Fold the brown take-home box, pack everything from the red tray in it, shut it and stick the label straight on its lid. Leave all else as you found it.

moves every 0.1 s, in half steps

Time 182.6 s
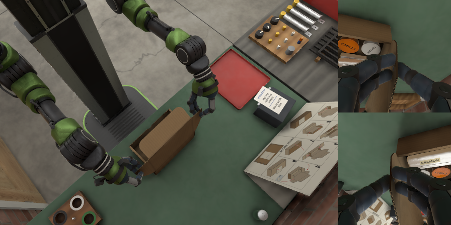C567 R468704283546589510451516586000t500491644i512504645m488506647e373657354 L521704335489589455585484449000t500507644i512494646m488492646e451657431

hold
hold
hold
Rt500511495i500492496
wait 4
R500496502 L496498500
hold
hold
L496498502
hold
hold
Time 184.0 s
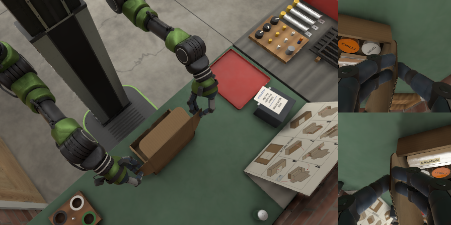C567 R468704283545589510451516586000t500491644i512504645m488506647e373657354 L521704335490589455585484449000t500507644i512494646m488492646e451657432

hold
R500498506502508500500 L494498502500490502500
R497498512506520500500 L488498503502480506500
R496500522514540501500 L480500504503460514500
R495500532522558502500 L469500506502442520500
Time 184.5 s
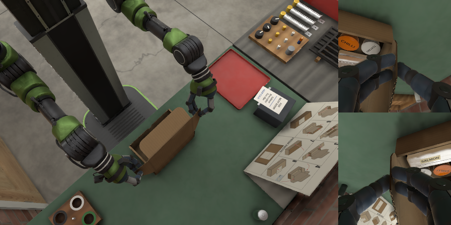C567 R467704284545589508459513590000t500491644i512504645m488505646e371657355 L519704336491589455590488458000t500507644i512494646m488492646e451657433

R495500538526574500500 L463500505502428526500
R497498540528582498500 L459500505498418528500
R499500540527586494500t500511496i500490496m500489495 L462500503494414528500
R503500538525588488500 L462502499490412525500
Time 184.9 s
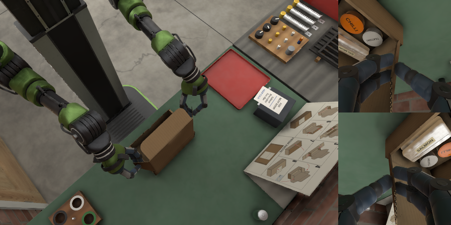C567 R466704290548588502502497600000t500491644i512505645m488504646e368657355 L513704336497588452600503500000t500507644i512493646m488493645e451657436

R505502539524588482500 L460502497484412525500t500489495i500511495
R507504541522586478500 L458504495480414522500
R505506541516578473500 L458506497474422518500
R503510538508566471500 L462510501469432509500
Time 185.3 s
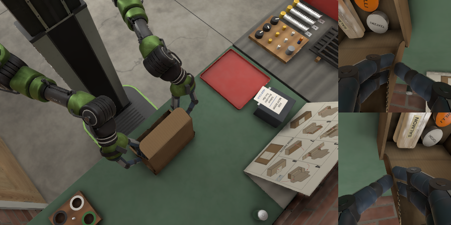C567 R468705296555582487547482586000t500491645i512505645m488504647e366657354 L507705335512583445587518546000t500507644i512493646m488493646e452657438

R495518536499550466500i500490495m500488494 L463516507464450499500
R489524535487536463500 L467522513461464487500
R481532535475522460500 L468530519460480477500
R475538532465510457500 L470536524458490468500
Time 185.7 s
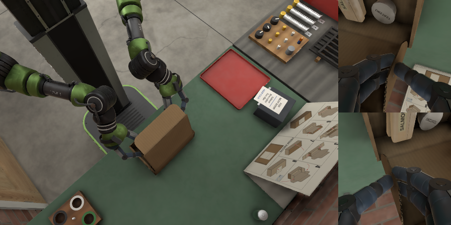C567 R467709301565569468563475574000t500491645i512505645m488505647e359656353 L502709336530569434575525561000t500507644i512493646m488492646e453655446

R474542528461500459500 L472542526457498462500
R474546526457496458500 L476546526457504458500
R476550522457492460500 L480550524459508457500t500490496m500511495
R478552518455492462500 L484550523461508457500
